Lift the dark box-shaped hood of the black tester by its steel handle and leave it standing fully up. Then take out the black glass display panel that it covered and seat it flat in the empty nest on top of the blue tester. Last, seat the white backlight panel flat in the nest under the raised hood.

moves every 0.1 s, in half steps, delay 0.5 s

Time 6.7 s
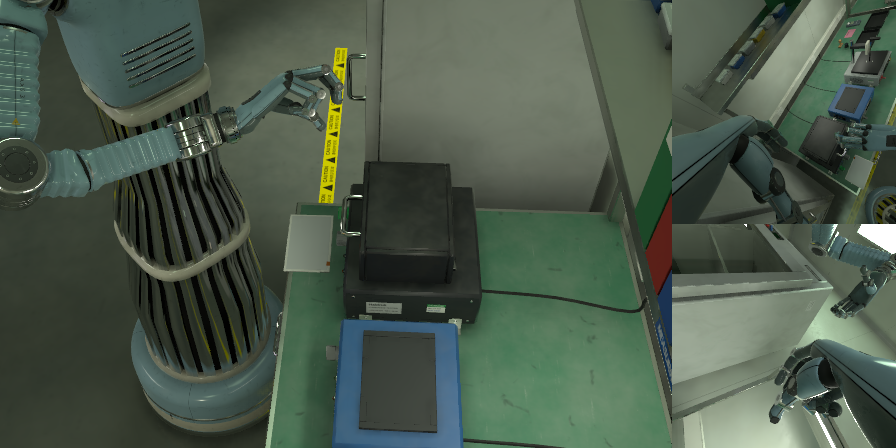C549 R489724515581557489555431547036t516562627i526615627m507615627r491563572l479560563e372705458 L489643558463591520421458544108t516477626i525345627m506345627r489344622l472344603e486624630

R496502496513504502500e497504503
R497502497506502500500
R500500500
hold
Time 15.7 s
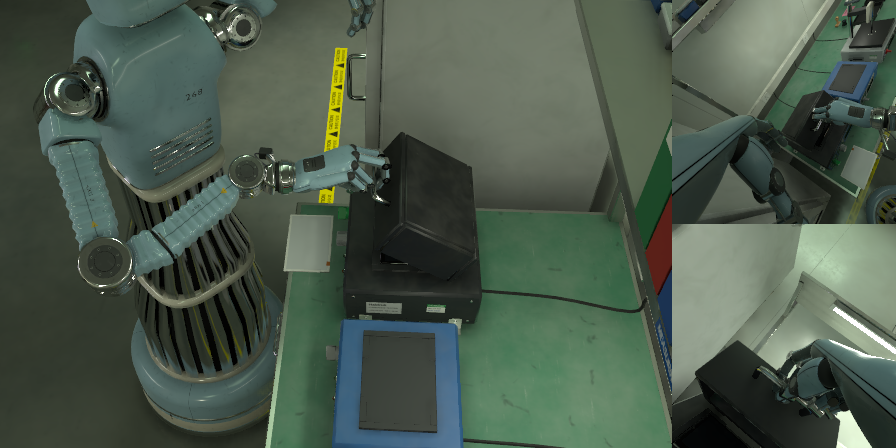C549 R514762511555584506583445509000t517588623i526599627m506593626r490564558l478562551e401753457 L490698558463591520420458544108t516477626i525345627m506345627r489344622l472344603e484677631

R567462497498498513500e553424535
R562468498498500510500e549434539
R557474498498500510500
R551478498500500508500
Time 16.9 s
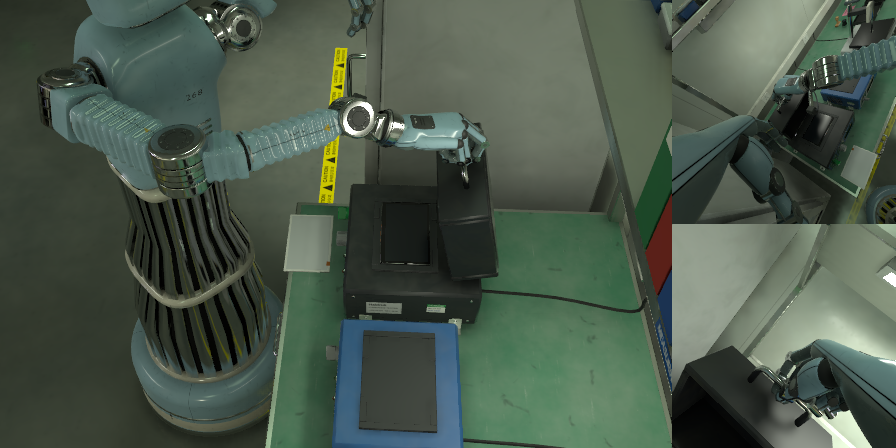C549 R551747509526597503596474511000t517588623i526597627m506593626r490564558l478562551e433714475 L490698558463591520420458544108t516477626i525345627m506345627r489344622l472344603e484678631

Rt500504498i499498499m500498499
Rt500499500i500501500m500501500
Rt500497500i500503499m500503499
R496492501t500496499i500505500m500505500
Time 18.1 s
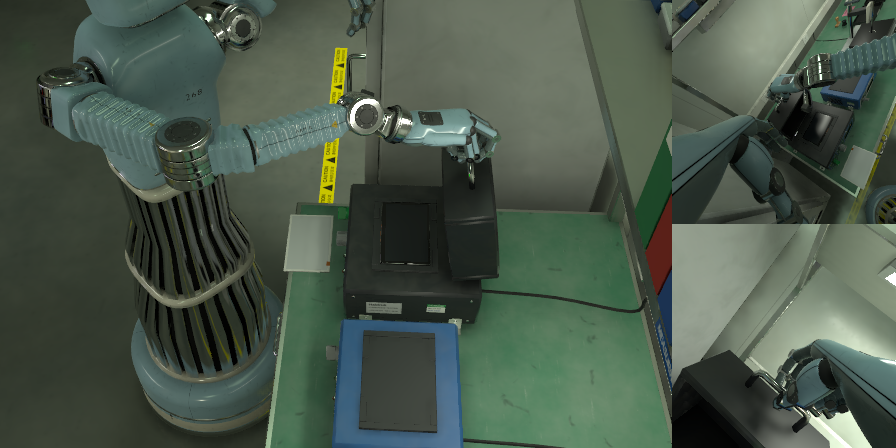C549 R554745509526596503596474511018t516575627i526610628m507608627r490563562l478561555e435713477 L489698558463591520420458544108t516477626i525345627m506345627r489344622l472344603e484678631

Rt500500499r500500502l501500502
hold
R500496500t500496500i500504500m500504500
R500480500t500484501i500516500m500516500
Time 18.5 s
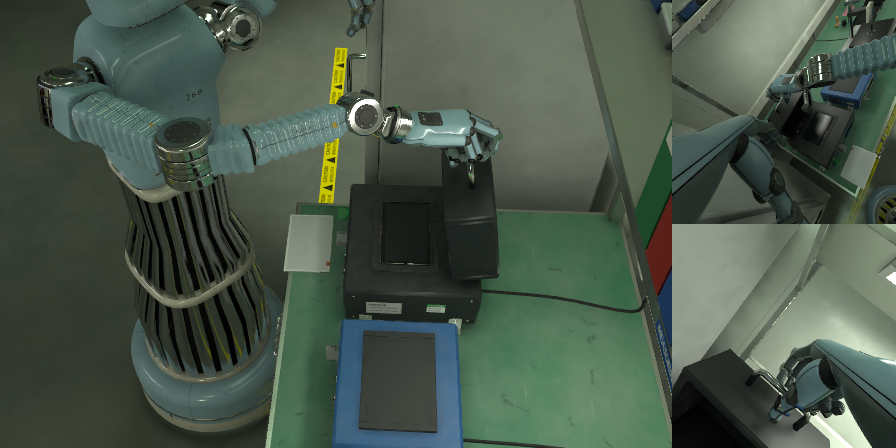C549 R553746509526597503596474511032t516565628i526613627m507613627r490563569l479561560e435713477 L489698559463591520421458544108t516477626i525345627m506345627r489344622l472344603e484678631

R496462501t500475501i500525500m500527500
R479454501t501476502i500527500m500526500e486468488
R459458503t500482500m500518499e472464474 L499500499
R431474503t500488499m500508499
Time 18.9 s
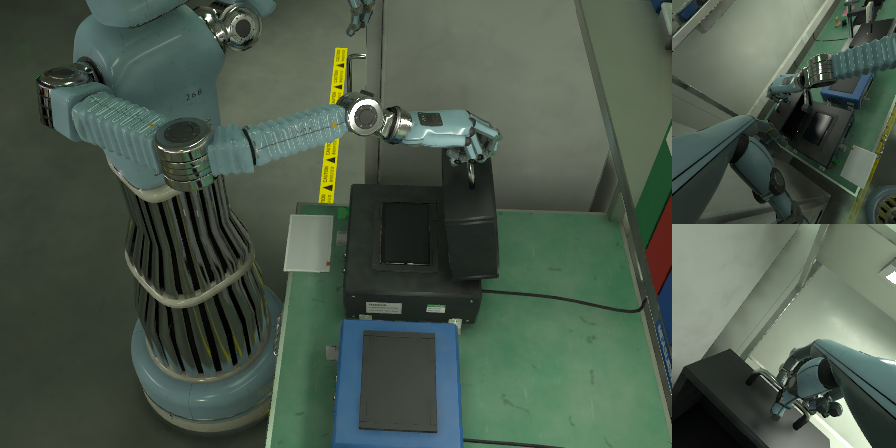C549 R553746509526597503596474511030t516565627i526613627m507613628r490563571l479561563e435713477 L489698558463591520421458544108t516477626i525345627m506345627r489344622l472344603e484678631

R408490505t500493499
R395500506t500497500
R392502506
R394508508
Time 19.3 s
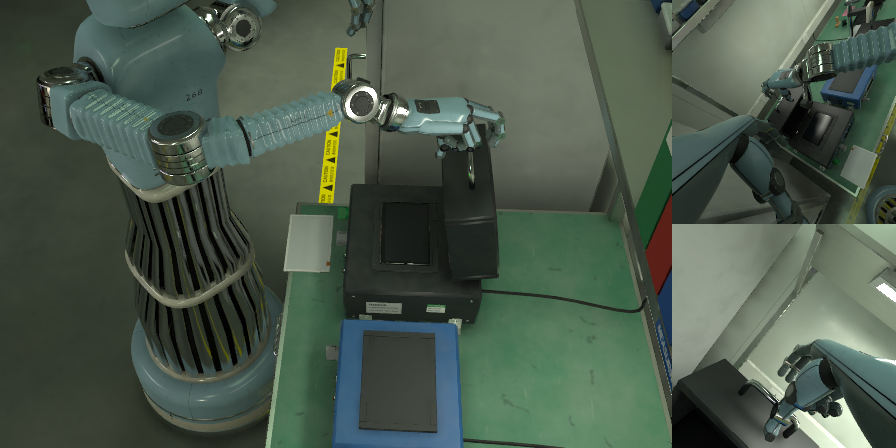C549 R551738509526597503596474511084t516541629i526641628m507641628r490563572l479561563e433709476 L490698559463591520421458544108t516477626i525345627m506345627r489344622l472344603e484678631

R399522508
R419550505
R443578504e469546477
R472596502e486560486
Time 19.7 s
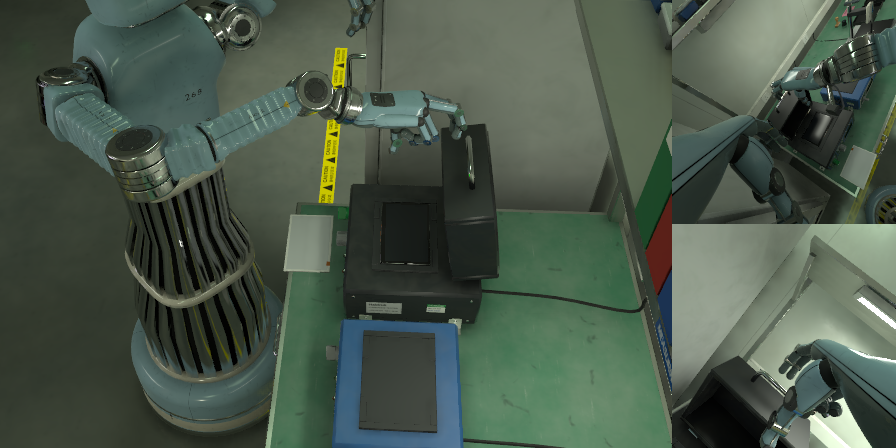C549 R527736510527596503596473510097t516532628i526645628m507646627r490563572l479561563e417706461 L489698558463591520421458544108t516477626i525345627m506345627r489344622l472344603e484678631

R493604501e500572494
R504606502498500504500
R514604500500504506500
R531596498501510513500
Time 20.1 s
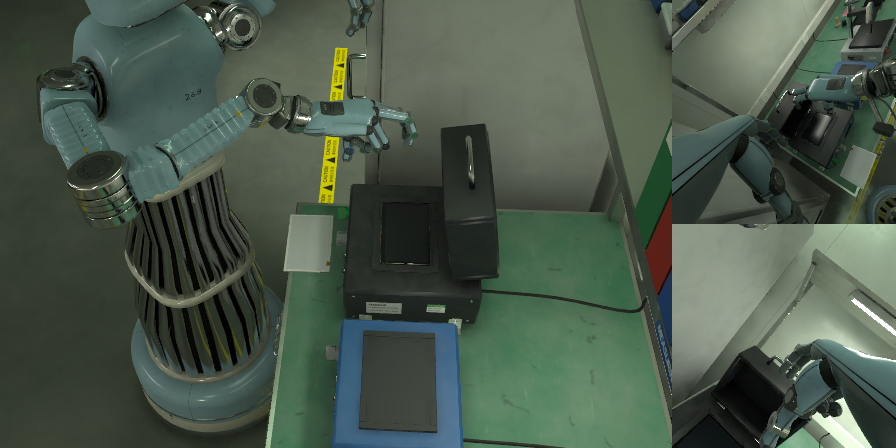C549 R511744511527596503596473510097t516532628i526645628m507646627r490563572l479561563e407710455 L489698558463591520421458544108t516477626i525345627m506345627r489344622l472344603e484678631

R545588498500514520500
R548570498498514521500e560506539
R545550498500514520500
R537534498500514517500
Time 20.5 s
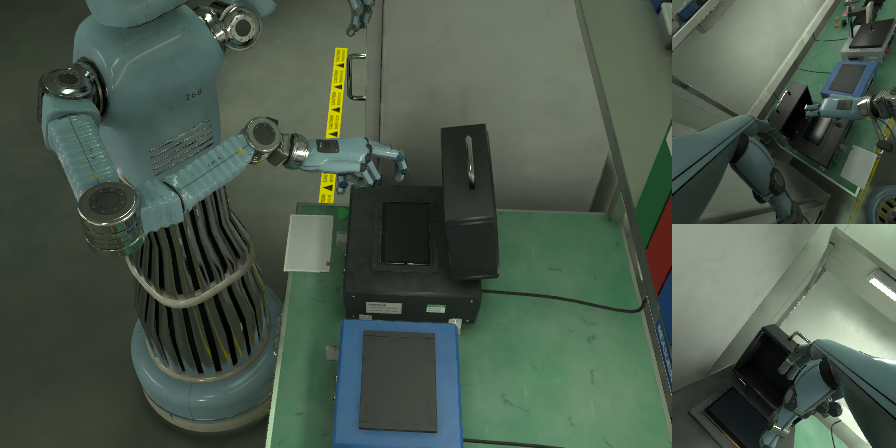C549 R509767511525597502596475510097t516532628i526645628m507646627r490563572l479561563e406725453 L489698558463591520420458544108t516477626i525345627m506345627r489344622l472344603e484678631

R528526498498512513500
R517512500
R506504500
R499500499500500500500
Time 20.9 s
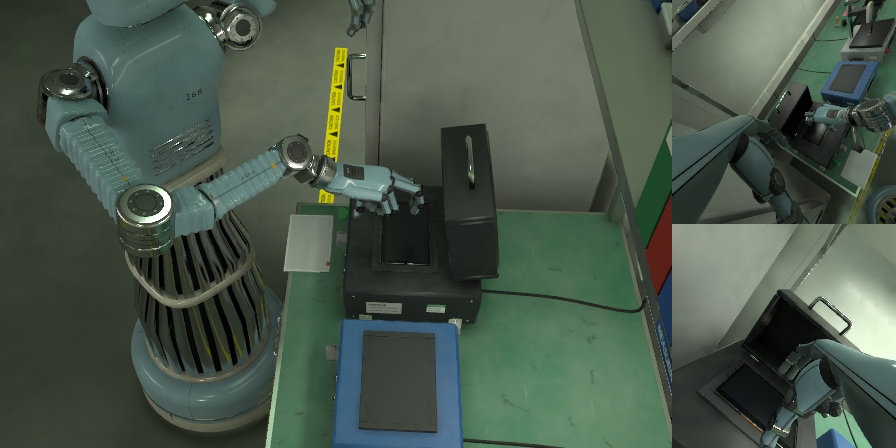C549 R519785511510599501599490501097t516532628i526645628m507646627r490563572l479561563e417734460 L490698558463591520420458544108t516477626i525345627m506345627r489344622l472344603e484678631

hold
hold
R513512499t500501498
R524524499500502497500
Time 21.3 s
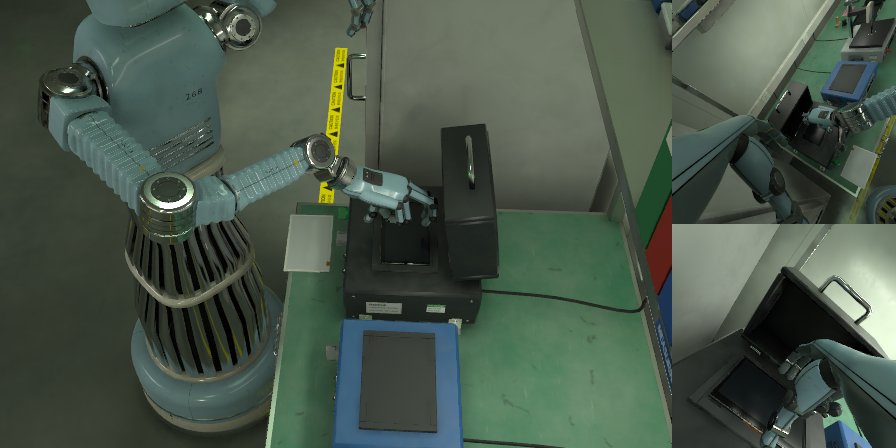C549 R524790511503600500600497494097t516532628i526645628m507646627r490563572l479561563e425734466 L490698558463591520420458544108t516477626i525345627m506345627r489344622l472344603e484677631

R521528499
R516524499500500497500
R507520499499500496500
R500516500
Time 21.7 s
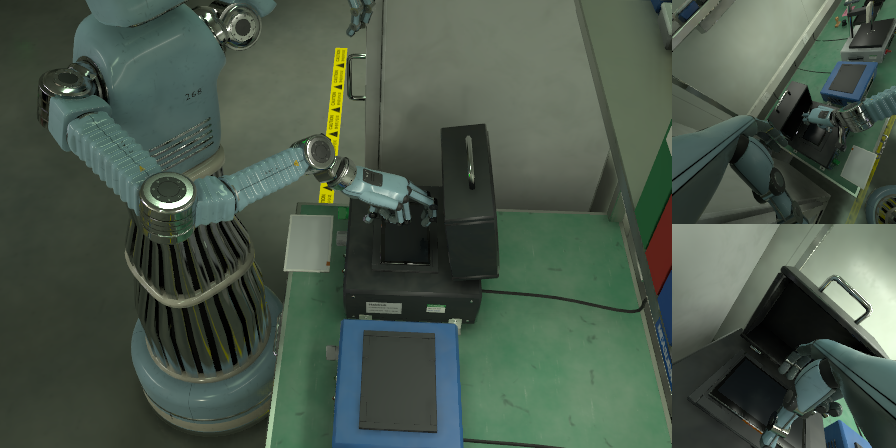C549 R525791510502600500600498494097t516532628i526645628m507646627r490563572l479561563e425734467 L489698558463591520420458544108t516477626i525345627m506345627r489344622l472344603e484678631

R499510501
Rt500499500
hold
hold
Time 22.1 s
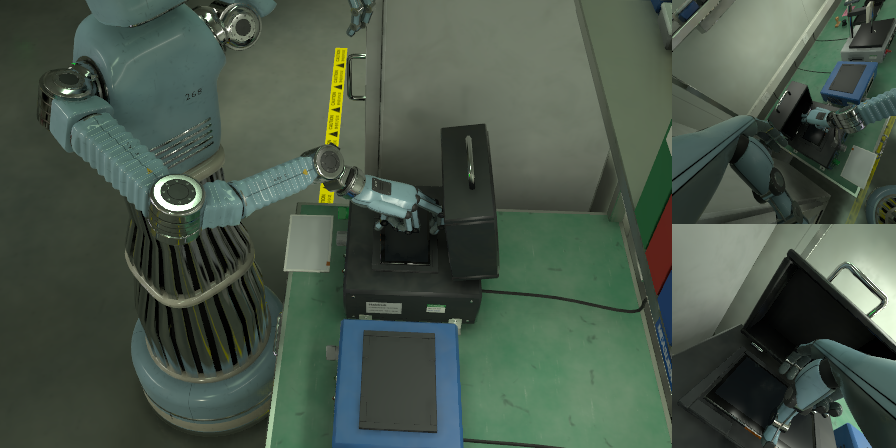C549 R528796510504600500600496494095t516533626i526645628m507646627r490563572l479561563e427738470 L489698558463591520420458544108t516477626i525345627m506345627r489344622l472344603e484678631

Rt500506501i500495500m500494500
Rt500501500i499500500m500499500
Rt500503501i500499501m500498501r500500498l501500499
Rt500503500i500499500m500499500r500500497l501500497
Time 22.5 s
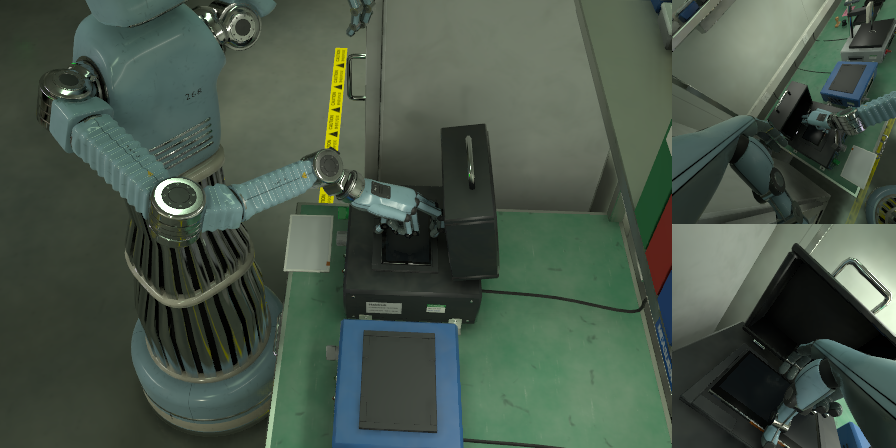C549 R528798510505600499600495494096t516533626i526645628m507646627r490563572l479561563e427740470 L489698558463591520420458544108t516477626i525345627m506345627r489344622l472344603e484678631

Rt500504501i500497500m500497500r500500496
Rr500500496l501500497
R500500500501500501500t500503500i500498500m500497500
Rt500503500i500498500m500496500r500500498l500500498
Rt500504500i500497500r499500498l500500498
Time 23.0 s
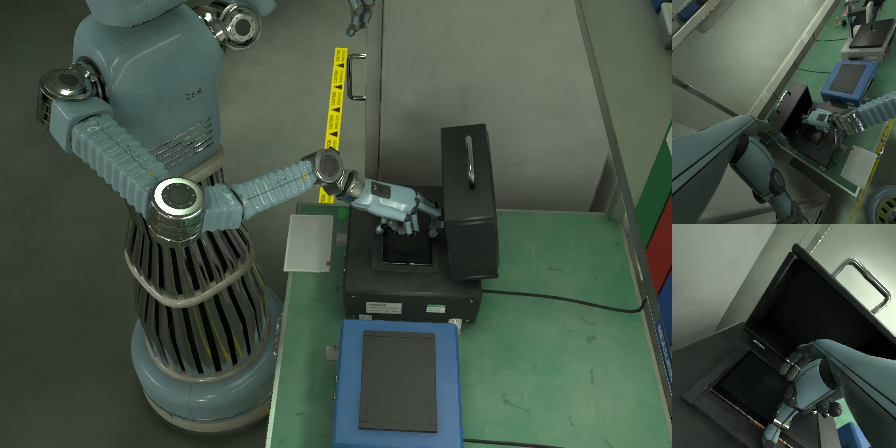C549 R528798510505600499600495494091t516536627i526643628m507643628r491563570l479561561e427740470 L489698558463591520420458544108t516477626i525345627m506345627r489344622l472344603e484678631

Rt500505501m500494500r499500497
Ri500497500l501500498
Rt500506501i500496500r500501498
Ri500496501m500493501r500501498l501501498
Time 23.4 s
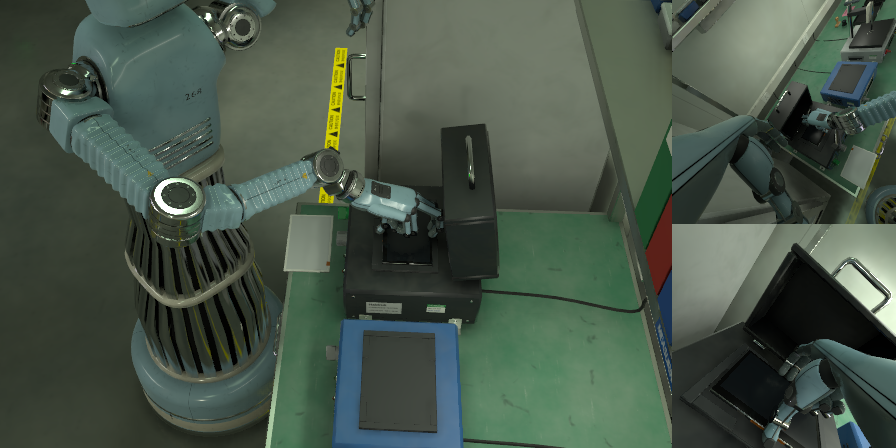C549 R528798510504600500600496494088t516537627i526641628m507643627r491563567l480561558e427740470 L489698558463591520420458544108t516477626i525345627m506345627r489344622l472344603e484678631

R499500499
R499498499499500499500t500507501i500495501r500501498l501500498
R497496500499500490500
R494494500499500482500t500509502i499495501m500492500r499501498l500500498
R494498500500500486500
Ri500495501r499501498e494506497
Rt500506500i500496500m500494500l501500499
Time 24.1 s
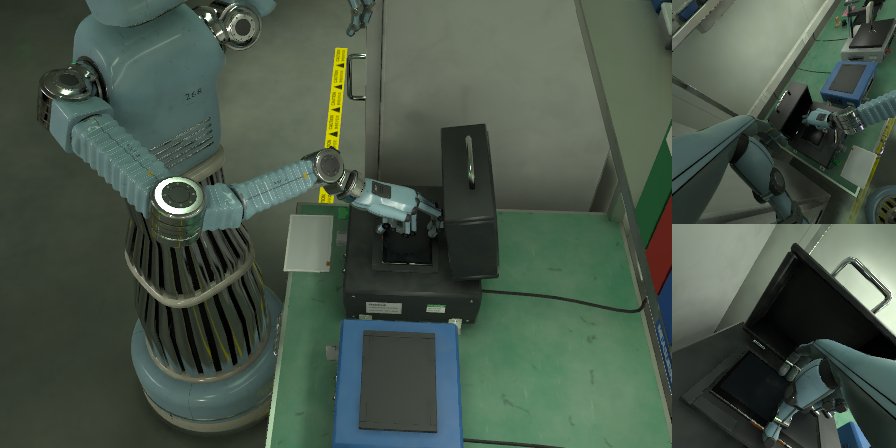C549 R528798510504600500600496493087t516538627i526640628m507642628r491563563l479562555e427740470 L489698558463591520420458544108t516477626i525345627m506345627r489344622l472344603e484678631

R501504499499500499500t501508500i500494500m500494500r500501498l501500499
Rl501501498 L500500500
Rt500491499i500507499m500507500r500499508l501499507
R503500500500500506500t500479499i501516499m500516500
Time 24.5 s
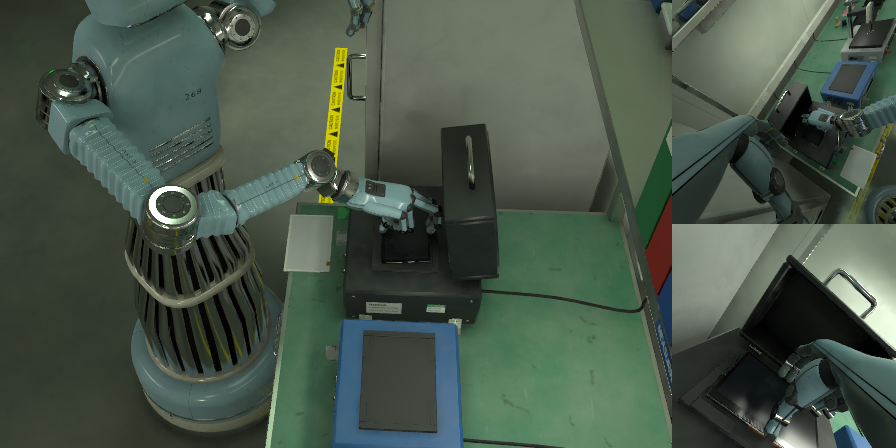C549 R528796511513599500599487493077t516543628i525636629m507637628r490564561l478562553e424743468 L489698558463591520420458544108t516477626i525345627m506345627r489344622l472344603e484678631

R507496499501500513500t500478499r500499507
R507502499501500510500t501483498i500508499r500500503
R503508500500500506500t500488497r500500503l501500502
R501510499t500499500l501500502
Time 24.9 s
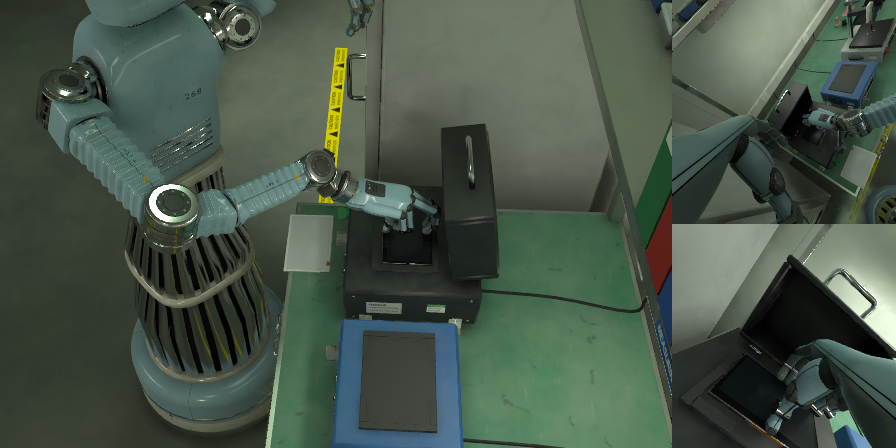C549 R528796510513599499599487493064t516549628i525630629m507630628r490565559l479562552e424742468 L489698558463591520420458544108t516477626i525345627m506345627r489344622l472344603e484678631

R500510500t499505502r500500503l501500502
Rl501500502
Rt500504500
Rt500504500
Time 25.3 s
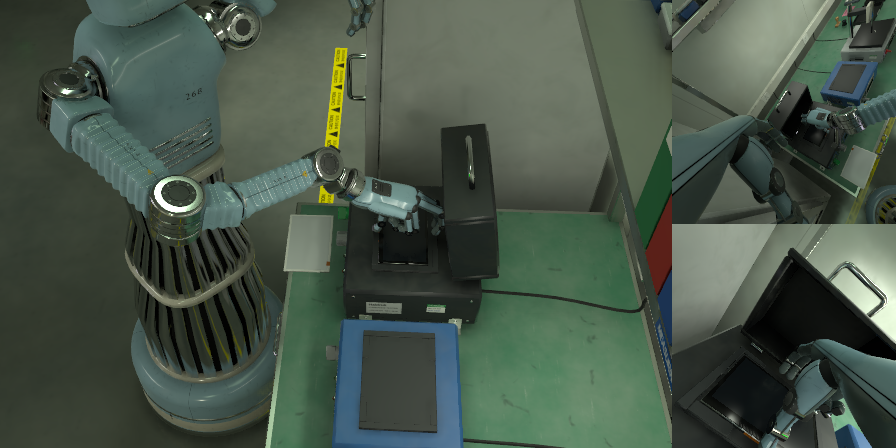C549 R529797510505600500600495493104t517526627i526646627m507646628r490563568l479561559e427739470 L489698558463591520420458544108t516477626i525345627m506345627r489344622l472344603e484678631

Rt500505500
Rt500505501i500499500m500499499
R501504499500500500500t501504500m500499500
R500502497500500503500t500503501i500498500l501500499
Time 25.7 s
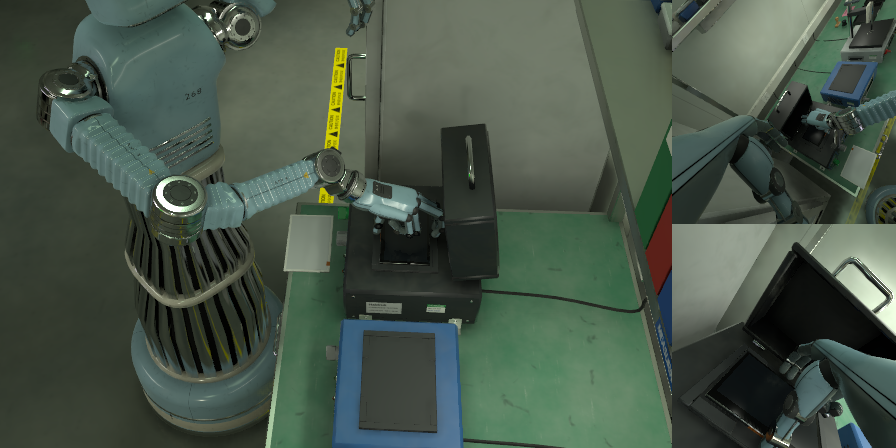C549 R529798511505600500600495493102t516527628i525647627m507646628r490563571l479560563e427739471 L489698558463591520420458544108t516477626i525345627m506345627r489344622l472344603e484677631

R500502497501500504500t500501501i500499500l501500500
R500500500500500503500t500502498
R499500501500500503500
Rt501507498
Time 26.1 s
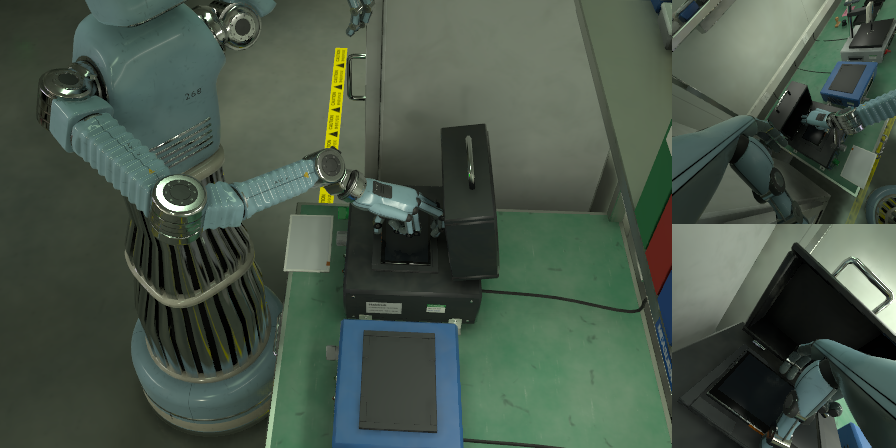C549 R529798511504600500600496494099t516530628i525646627m507645627r490563571l479560563e428739471 L489698558463591520420458544108t516477626i525345627m506345627r489344622l472344603e484678631

Rt501507499
Rt500502503i500498501m500499500
Rt500499502i500496501m500497500r500500498l500500498
R499502499t500498499r500500496l500500497
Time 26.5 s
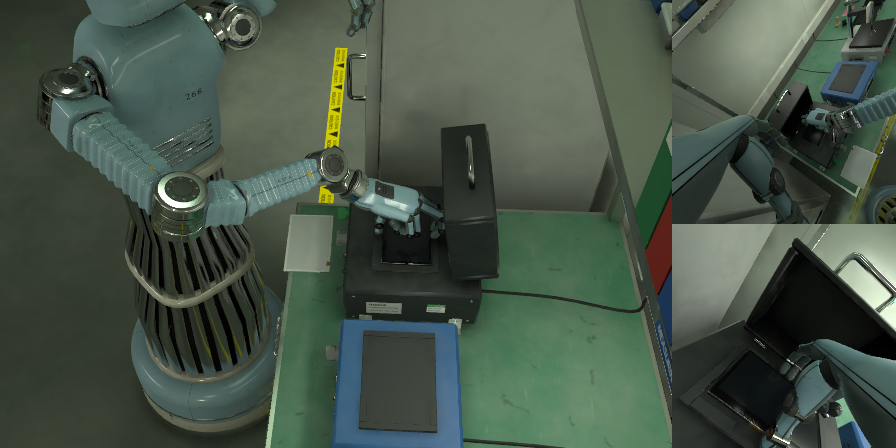C549 R529798511500600500600500494095t516533627i525645627m507646627r491563571l480560563e428738471 L489698558463591520420458544108t516477626i525345627m506345627r489344622l472344603e484678631

R499502499500500497500t500500499l501500497
Rt500502501m500498500r500500497l501501497
R497502500t500502501i500498500
R497504500499500499500i500497500m500498500r500500498
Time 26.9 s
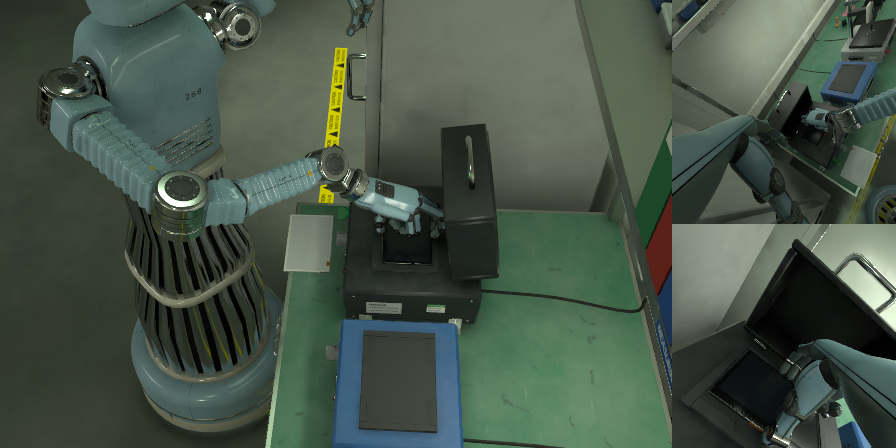C549 R529798511500600500600500494093t516535629i525645627m507645627r491563571l480560563e428737471 L489698558463591520420458544108t516477626i525345627m506345627r489344622l472344603e484678631

Rt500502499
hold
R497504500500500497500m500498501
Rt500502500
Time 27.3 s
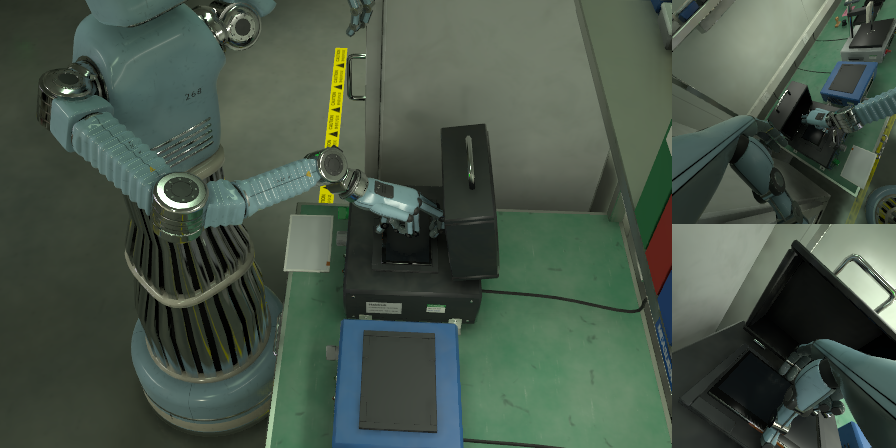C549 R529798511502600500600499494092t516534628i525643628m507643627r491563567l480561559e428738471 L489698558463591520420458544108t516477626i525345627m506345627r489344622l472344603e484678631

hold
R499504499m500498500
Ri500499500
hold
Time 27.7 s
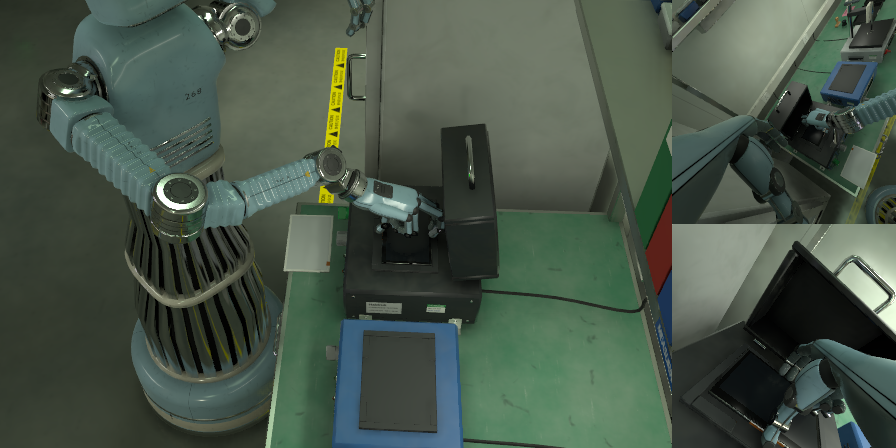C549 R528798511503600500600497494090t516535627i525641627m507642627r491563566l480561558e427739470 L489698558463591520420458544108t516477626i525345627m506345627r489344622l472344603e484678631

Rt500502500i500498500
hold
Rt500503500i500498500m500497500
R497504500t500503501i500498501
R497504500500500497500t500503501i500497501m500496501
R497504500
R496504498
Rt500505501m500495500r499500498l500500499
hold
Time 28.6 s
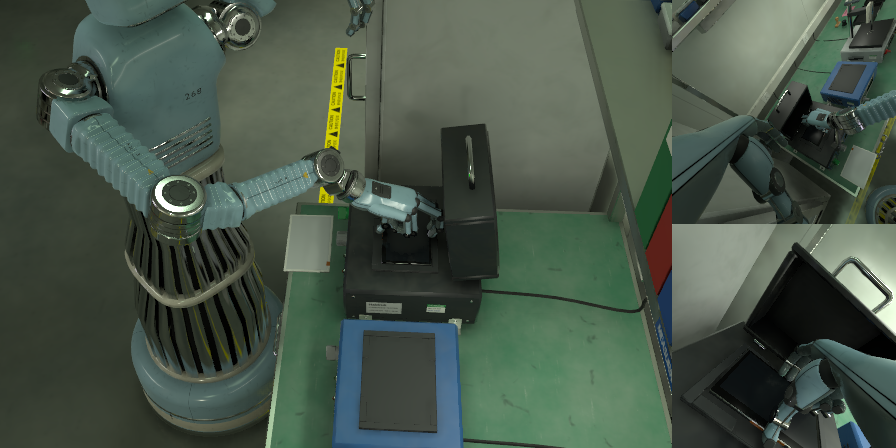C549 R528798511504600500600496494088t516536627i525640627m507642627r491563566l480561558e427739470 L489698558463591520420458544108t516477626i525345627m506345627r489344622l472344603e484678631

Rt500506501i500496500m500494500r499500497l500500498
hold
Rt500507501i500495500r500501497l501500498
R497504500500500497500
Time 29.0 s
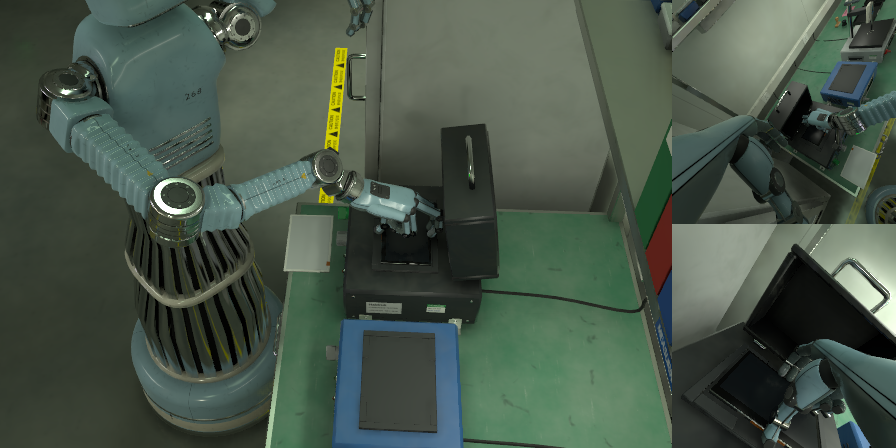C549 R528798510505600500600495494088t516536627i526640628m507642627r490563565l479561557e426740470 L489698558463591520420458544108t516477626i525345627m506345627r489344622l472344603e484678631

R497500500499500490500t500508501i500494501m500493500r500501498l501500498
R494496500499500482500
R496498498499500484500t501509502m500492500r500501498l500501498
hold
Rt501510502i499493501r499501498l500500498
hold
R501504499
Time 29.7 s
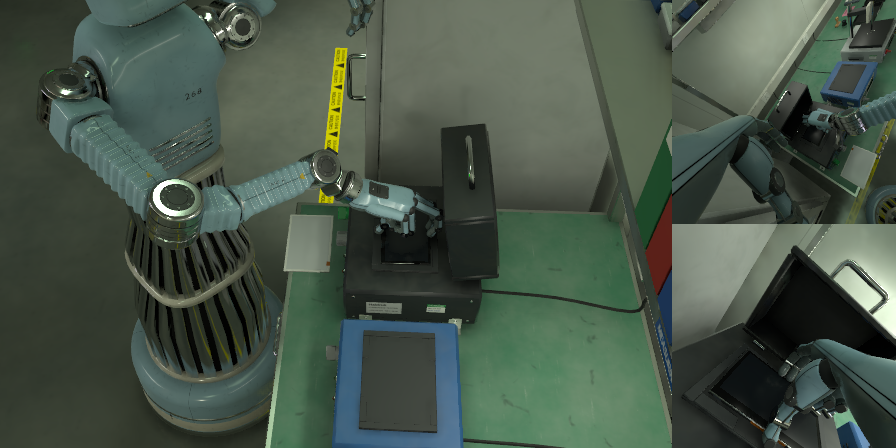C549 R528798511507600500600493494087t516536627i526639627m507641627r490564562l479562554e425741469 L489698558463591520420458544108t516477626i525345627m506345627r489344622l472344603e484678631

R509504497
R517504498500500500500m500491500r500500499l501501499
R521504499e517492512
R521502499500502500500
R521504499500502503500
